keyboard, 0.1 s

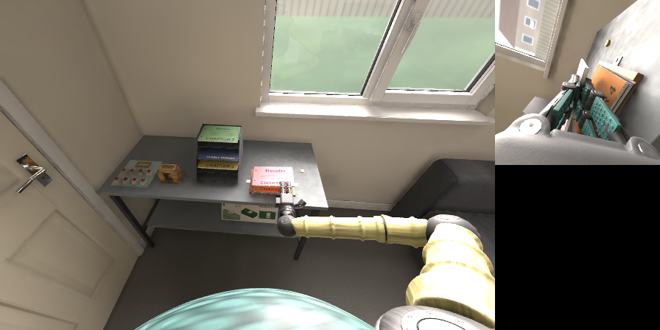R 189 729 633, 11 5 99, 7 100 -6, 6. Base. Head -11 43. Camera 808, 0 68 73, 100 0 0

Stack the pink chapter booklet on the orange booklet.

> f1 w1 l1 x6
